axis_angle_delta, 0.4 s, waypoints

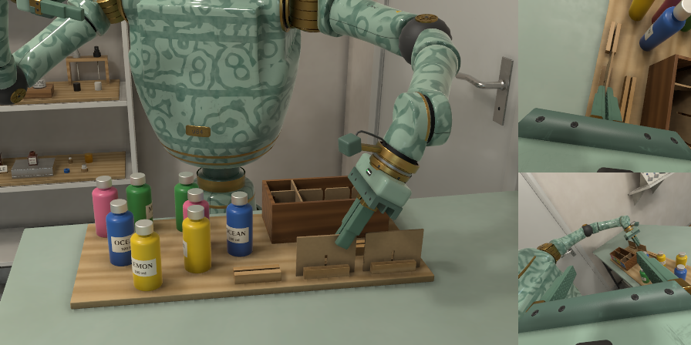R 413 -85 1226, -2 98 -18, 98 -2 -19, 110. L 593 401 922, 20 -45 -87, -91 -41 0, 2. Base. Camera 1441 506 1370, -89 -25 -38, -27 96 1

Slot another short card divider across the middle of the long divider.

right position: 0.0 0.0 0.0
left position: -0.1 0.0 1.8; rotation: 0.03 0.08 1.00 0.3; gripper: 0.0
base: 0.0 0.0 0.0
